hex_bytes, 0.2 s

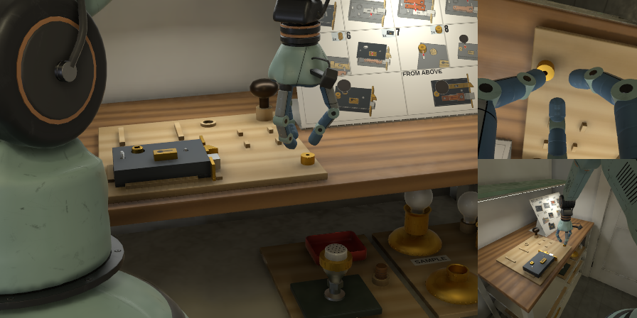R 84 364 980, 0 100 0, -99 0 13, 28, tips 0 -22 147, 19 11 146, -19 11 147. Base. Camera 424, -1 38 93, 100 3 0

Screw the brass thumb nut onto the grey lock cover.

7E077F8807EE80E75FCD2800800800800800800800800800800800800
